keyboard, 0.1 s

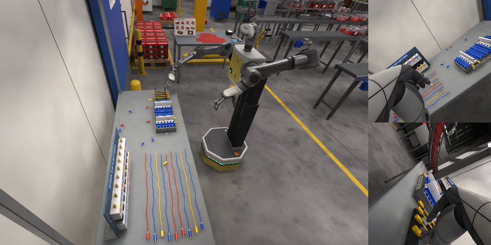R -109 989 1581, -43 82 -37, 16 -34 -93, 9, tips 16 32 134, 16 69 135, 7 47 80, -11 43 71. L 288 662 889, 0 100 0, 99 0 16, 104, tips 9 10 133, 25 -112 135, 6 -113 135, -11 -113 131. Base. Camera 1066, 4 68 74, 100 -5 0

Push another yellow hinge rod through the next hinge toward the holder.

R> x1
